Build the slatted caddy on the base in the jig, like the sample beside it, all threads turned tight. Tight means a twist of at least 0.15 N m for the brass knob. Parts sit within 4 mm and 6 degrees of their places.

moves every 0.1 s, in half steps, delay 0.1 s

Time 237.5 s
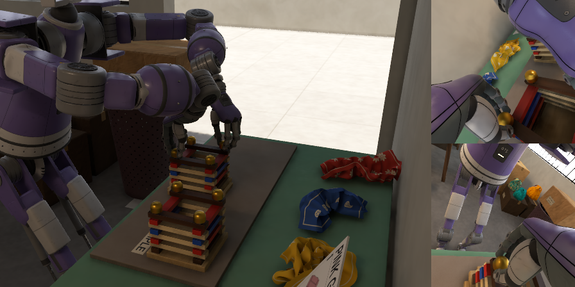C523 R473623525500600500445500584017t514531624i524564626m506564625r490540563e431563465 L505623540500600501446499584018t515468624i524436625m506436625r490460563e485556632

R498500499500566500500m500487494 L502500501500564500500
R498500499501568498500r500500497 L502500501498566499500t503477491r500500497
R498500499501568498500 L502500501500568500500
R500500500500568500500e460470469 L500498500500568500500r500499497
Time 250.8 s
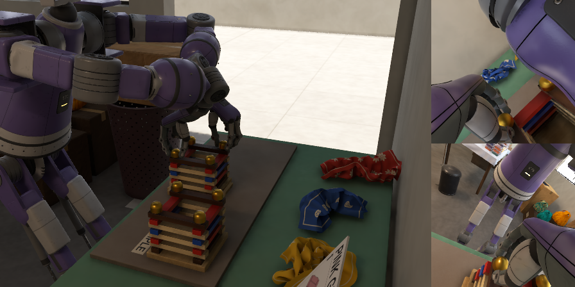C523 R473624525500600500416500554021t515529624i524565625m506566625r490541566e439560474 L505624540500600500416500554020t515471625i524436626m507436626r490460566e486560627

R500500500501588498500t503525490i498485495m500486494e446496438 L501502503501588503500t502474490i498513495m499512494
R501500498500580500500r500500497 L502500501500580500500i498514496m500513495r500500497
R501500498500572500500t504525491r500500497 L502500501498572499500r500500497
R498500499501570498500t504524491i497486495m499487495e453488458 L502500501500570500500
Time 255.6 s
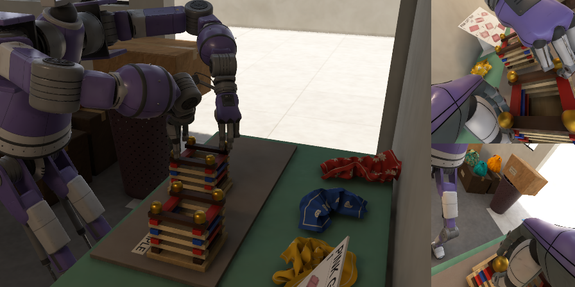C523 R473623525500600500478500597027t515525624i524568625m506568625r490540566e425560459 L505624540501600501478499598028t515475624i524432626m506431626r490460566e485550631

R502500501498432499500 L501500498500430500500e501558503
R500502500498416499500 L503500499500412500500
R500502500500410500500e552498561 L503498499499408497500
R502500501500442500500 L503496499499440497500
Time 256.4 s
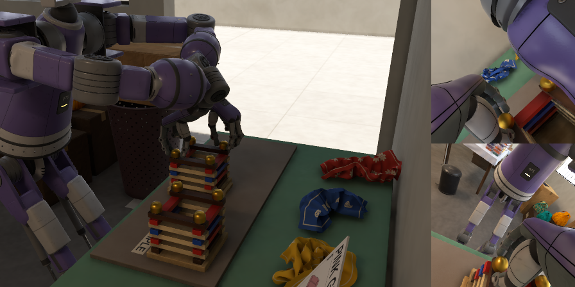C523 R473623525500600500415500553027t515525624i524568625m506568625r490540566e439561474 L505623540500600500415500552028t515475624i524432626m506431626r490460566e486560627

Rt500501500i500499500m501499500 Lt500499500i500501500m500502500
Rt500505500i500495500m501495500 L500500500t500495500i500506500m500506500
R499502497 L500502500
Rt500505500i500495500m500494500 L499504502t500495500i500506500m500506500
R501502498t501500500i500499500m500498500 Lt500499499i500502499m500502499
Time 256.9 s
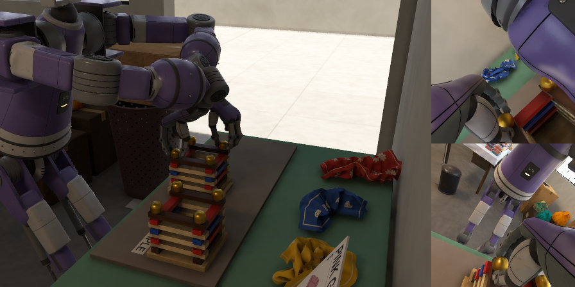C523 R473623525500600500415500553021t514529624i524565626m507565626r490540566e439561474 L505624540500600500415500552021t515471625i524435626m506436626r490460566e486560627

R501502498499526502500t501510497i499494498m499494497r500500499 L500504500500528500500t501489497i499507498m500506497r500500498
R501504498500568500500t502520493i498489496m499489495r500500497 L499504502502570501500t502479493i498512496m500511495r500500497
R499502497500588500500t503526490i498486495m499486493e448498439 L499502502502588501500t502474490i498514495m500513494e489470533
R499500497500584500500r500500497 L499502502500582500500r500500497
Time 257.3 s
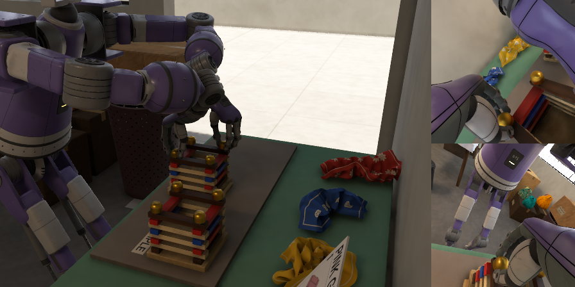C523 R473624525500600500436500577018t515531624i524564625m506564625r490540564e435562469 L505624540500600501436499577018t516469624i524436626m506437625r490460564e485560631

R501500498500574500500r500500497 L499500502499572502500t502476491i497514495r500500497
R500500500501570498500e452488455 L500500500499570502500
R500500500501572498500r500500497 L500500500500570500500r500500497e504506489
R500500500500570500500 L502500501500568500500
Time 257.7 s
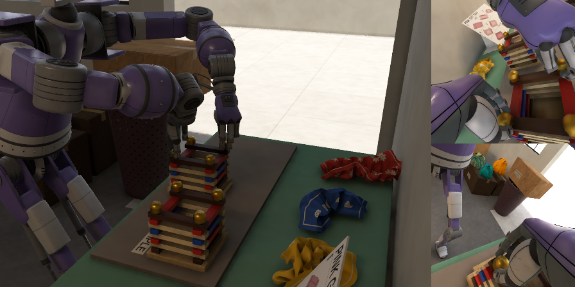C523 R473624525500600499485501599017t515531624i524564625m506564625r490540561e425560459 L505624540500600500485500599018t515469624i524436625m506437625r490460561e485556633

R501500498500568500500r500501497e461472472 L502500501500570500500r500499497
R501500498500566500500e473458484 L500500500500566500500
R501500498500564500500 L500500500500564500500
R500500500501562498500r500501498 L500500500500564500500r500499499
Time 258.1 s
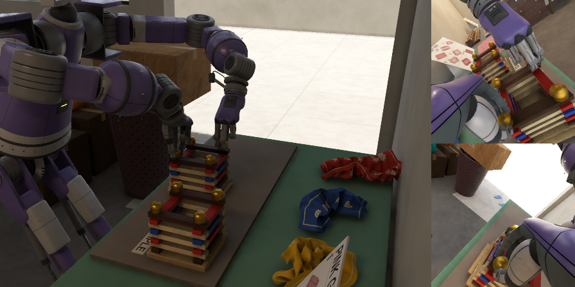C523 R473624525499600499534501594017t515531624i524564625m506564625r490541558e418553453 L505624540500600500533500594018t515469624i524436625m506437625r490459557e486561628

R500500500501560498500e497444505 L500500500500560500500
R500500500500556500500 L501500498500558500500e507504446
R499500502499556502500m500488495r500501499 L500500500500556500500r500499499
R499500502500556500500 L501500498501554498500
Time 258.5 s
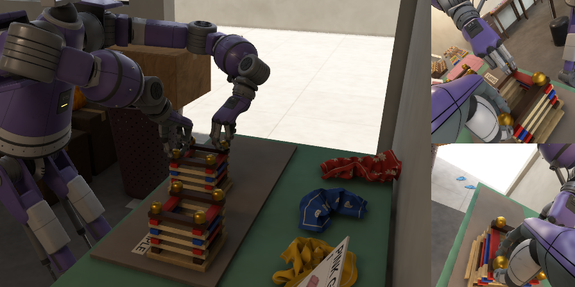C523 R472624525500600499570501571017t515531624i525563625m506564625r490542556e416543454 L505624540500600500571501571018t515469624i524436625m506437625r490458557e488564617

R499500502500568500500 L501500498501566498500
R500500500500588500500e519548507 L500500500501586498500
R500500500500604500500 L501500498501602498500
R502500501500610500500e566536546 L501500498501608498500e480490385
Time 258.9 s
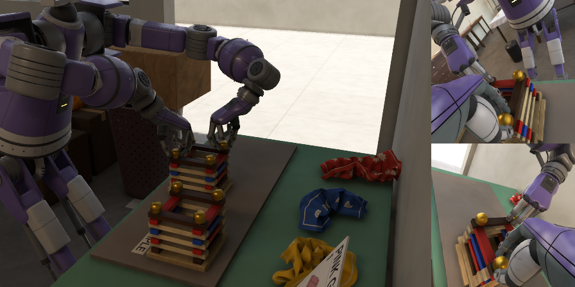C523 R472624525499600500597501524017t514531624i525563625m507564625r490543555e417551453 L505624539500600500597500524018t515469624i524436625m506437625r490457556e488565601

R502500501500612500500 L500500500501612498500
R502498501498612499500e580530576 L500500500501612498500
R502498501498592499500 L501498498503590499500
R502498501498546499500 L501498498503546499500
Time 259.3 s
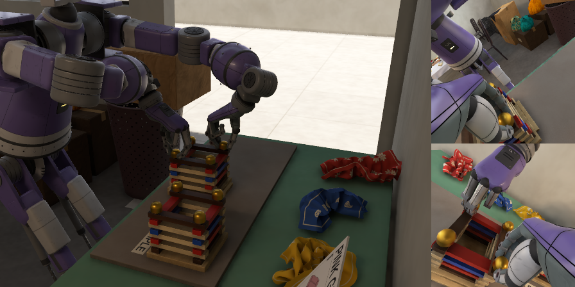C523 R472624526500600501584500446017t514531624i525563625m507564625r490543555e432559465 L505624539499600499584500446018t516469624i524436625m506437625r490457556e483564581

hold
R500498500499502502500
hold
hold
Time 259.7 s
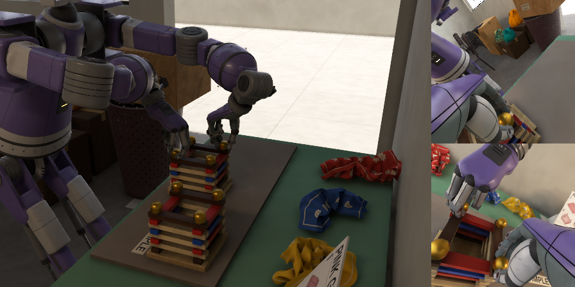C523 R473624526500600500577500436017t514531624i525563625m507564625r490543555e436561470 L505624539500600500577500436018t516469624i524436625m506437625r490457556e482563578

Rt503514496i498493498m499493498 Lt500486496i499508498m500507498
R500498500500492500500t500501500i500499500m500499500 L500498500498492499500t500499500i500501500m500501500
R499498497500454500500t500499500i500501500m500501500e471482466 L500498500498456499500t500501500i500499500m500499500
R499498497500414500500t500499500i500502500m501502500 L502498501500414500500t500501500i500499500m500499500e516504544
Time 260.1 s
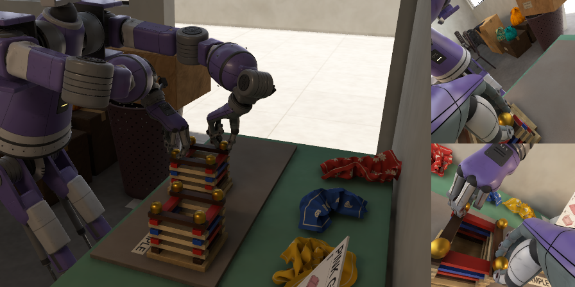C523 R473624526500600500581500441019t514529624i525564625m506565625r490543555e435561469 L505624539500600500581500441020t515470624i524435626m506436626r490457556e482563578

R498500499500394500500t500499500i500502500m500502500e425466427 L502500501500394500500t500501499i499498499m500498499
R498500499500388500500t499499500i500503500m500503500 L501500503500388500500t501502500i499498500
R498500499501388503500 L501500503499390502500t501503500i500497500m500498500
R497502498501392503500t499499499i500501499m500501499e449456468 L501500503499394502500i500498500m500498500e514502618
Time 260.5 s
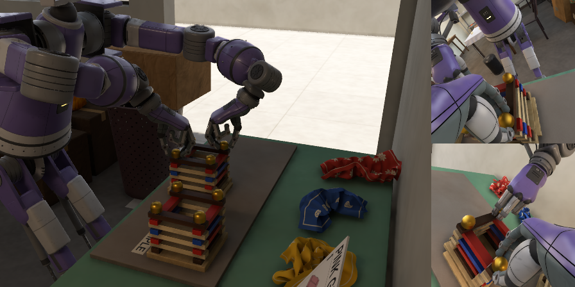C523 R472624525499600499599501514024t514527624i525567625m507567625r490543555e422554456 L506624539501600501599499514025t516472624i523433625m506434625r490457556e486564592

R498500499503414499500t500498500i499500500r500499503e476440490 L499498502497414501500t500501500i501500500r500501503
R501498498503436499500r500498505 L499498502497434501500i500501500r500502506
R501498498502448501500t501499500m500500501 L499500502497448501500t499500500r500503507
R501500498502452501500 L499504502500450500500r500501506
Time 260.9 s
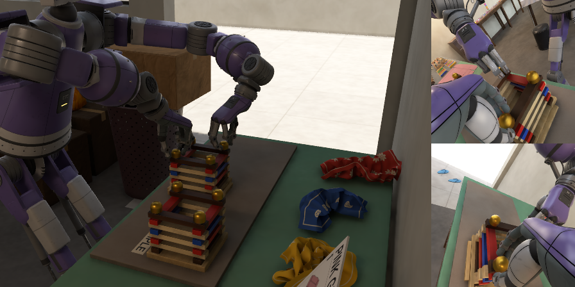C523 R472624525499600499575501566027t514526624i524567625m507568625r490541559e416544453 L506623540500600500575500566027t516474624i524432626m507432625r490459560e488564612

R503500499500450500500i501500500e507498504 L499500502500450500500r500500504
R503500499498448499500e498552487 L499500502500448500500e495486548
R500500500500442500500e498580485 L500500500500444500500r500500502
R498500499502442501500i499500500r500500503e502580492 L498498499498444499500
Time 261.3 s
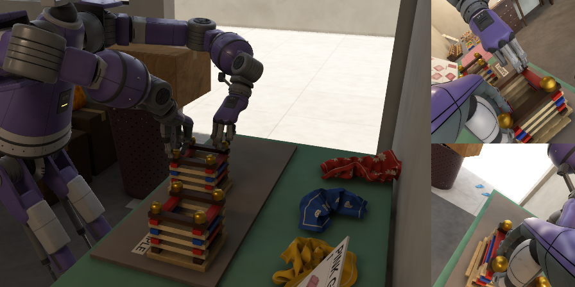C523 R473624525500600499541501591027t514526624i525568625m507568626r490541560e417548453 L505624540500600501540499592027t515474624i524432626m507432625r490460565e487561625

R500500500502440501500r500500504 L500500500498442499500e493466535
R500502500500438500500r500500504 L499502502500438500500
R500500500500434500500 L500498500499436502500
R500502500500434500500 L497500501499434502500
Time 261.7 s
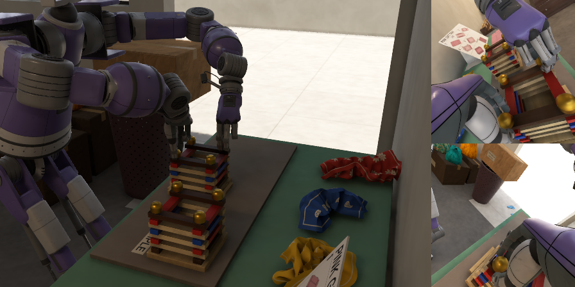C523 R473624525500600500502500600027t514526624i524568625m507568626r490541564e420556455 L505624540501600501502499600027t515474624i524432626m507432625r490460566e486556630

R502500501500434500500r500500501 L497500501499434502500e497480505
R502500501498434499500 L498500499500434500500e497516512
R502500501498434499500 L500500500500434500500e498548511
R502500501500422500500 L503500499500420500500e502556492
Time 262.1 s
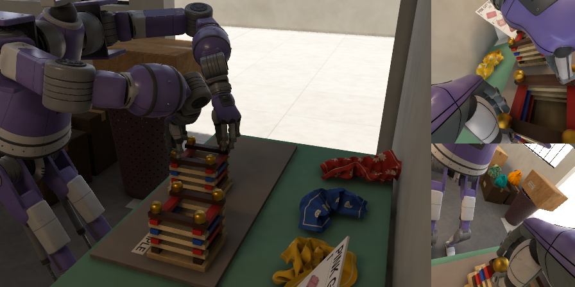C523 R473624525500600500455500589027t514526624i524568625m507568626r490541565e428560462 L505624540500600501456499590027t515474624i524432626m507432625r490460566e485553633

R502500501500406500500 L501498498500404500500
R500502500500426500500 L501498498499424497500
R500500500498466499500 L501498498499466497500
hold
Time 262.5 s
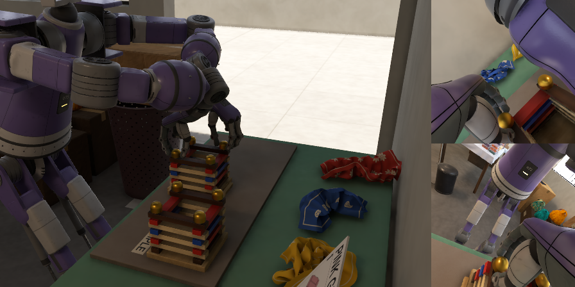C523 R473624525500600501415500553027t514526624i524568625m507568626r490541566e438562473 L505624540500600500415500553027t515474624i524432626m507432625r490460566e486561629

hold
L500500500500500500500
hold
R501502498t501503501i500496500m500495500 Lt500497500i500504500m500504500
Rt501508501i500495500m500494500 L500502500t500496500i500506500m500505500
R500504500t500504500i500495500m500494499 L500504500m500505500
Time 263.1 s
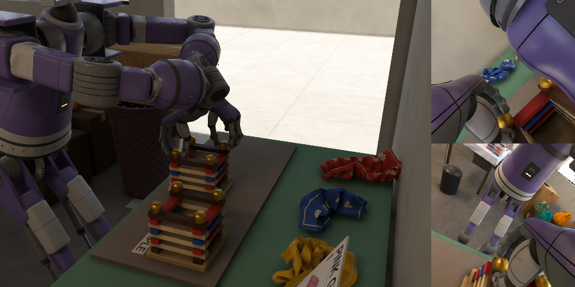C523 R473624525501600500415500552024t515527624i524566625m507566626r490541566e439562474 L505624540500600500415500552024t515473624i524434626m507434625r490460566e486562628

Rt500506500i500501500m500500499 Lt500496500i500501500m500499500
R501502498499514502500t500508498i499496499m499495498 L500502500502512501500t500495499i499504499m500503499r500500499
R501502498500552500500t502518494i499491497m499490496r500500497e474496466 L500502500502552501500t501485496i499509497m499508497r500500497
R498502499500584500500t503526489i498485495m499484494 L501502503500584500500t502476491i498515495m499514494
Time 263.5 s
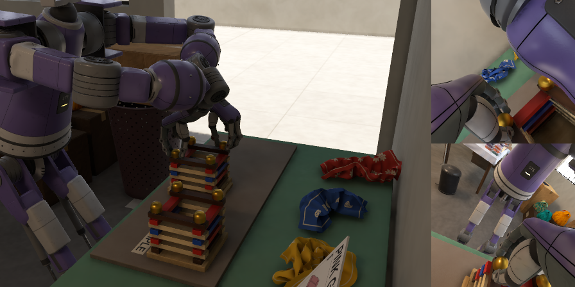C523 R473624525500600500417500555020t515530625i524565626m507566626r490541566e438562473 L505624540500600500417500555021t515470624i524435626m507434625r490460566e486562628

R498500499500584500500r500500497 L501502503500586500500t502475491r500500497e494458526
R498500499500574500500t503526490i498486495r500500497e451494450 L502500501499574502500i497515495m500514495r500500497e501442503
R499500497501568498500 L502500501499566502500
R499500497501568498500r500500497 L503500502500566500500t502476491m500513495r500500497
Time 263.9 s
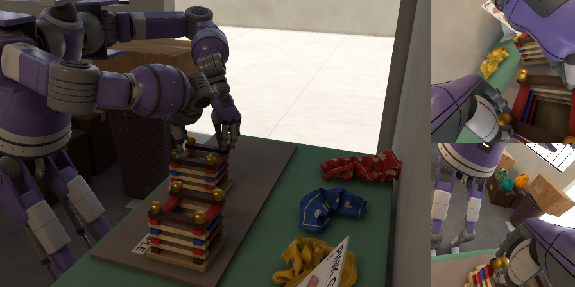C523 R473624525500600499460501591017t515531624i524563625m506564625r490541562e429561462 L505624540500600501460499592017t516469624i524437625m506436625r490460562e485554633

R501500498500568500500e458482465 L503500502500568500500r500500497
R501500498500566500500r500501497 L504500500500566500500
R501500498500566500500e468464476 L503500499500566500500t500476491r500499497
R499500497500566500500 L503500499499566502500e508528467
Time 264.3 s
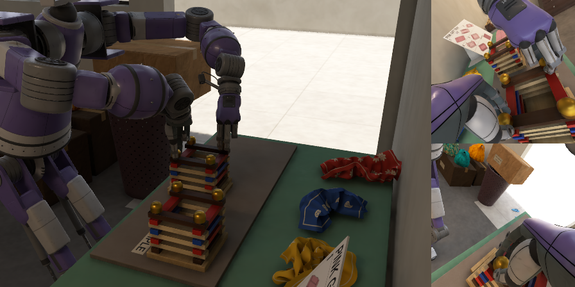C523 R473624525500600499508501600017t514532624i524563625m506564625r490541559e420558455 L505624540500600501508499600017t517469624i524437626m506437625r490460559e485557630

R499500497500564500500t504526490r500501498e482448491 L503500499499564502500
R501500498500564500500 L503500499500564500500r500499499
R499500497500560500500e497452505 L501500498500560500500
R498500499500558500500 L501500498500560500500
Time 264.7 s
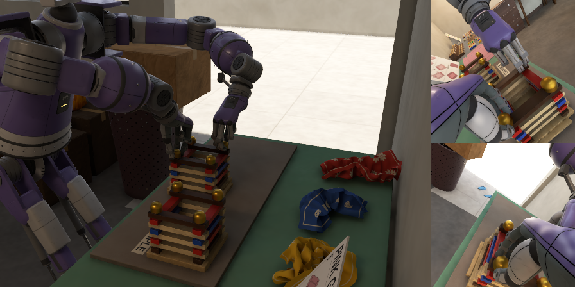C523 R473624525499600500553501585017t515532624i525563625m506564625r490542556e416548453 L505624540500600500553500585017t517469624i524437626m506437625r490458556e487562622

R498500499500556500500 L501500498500558500500
R498500499498560499500 L501500498501560498500e502500434
R500500500498578499500 L501500498501576498500
R500500500498596499500 L501500498501596498500t499475490r500499500
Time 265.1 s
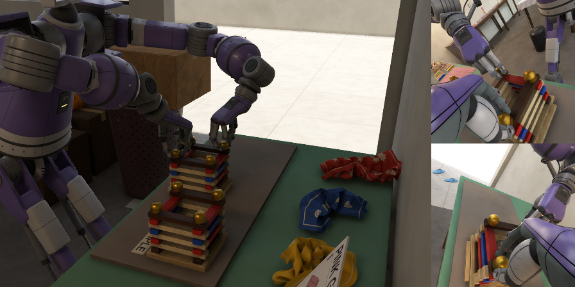C523 R472624525499600500583501555017t515532624i525563625m506564625r490543556e415548452 L505624540500600499584500555017t517469624i524437626m506437625r490458556e488564610

R500500500501606498500e554536534 L502500497503606499500
R502500501501610498500 L501500498503608499500
R502498501498612499500 L499500497503612499500e473488405
R502498501497606501500 L499500497503606499500
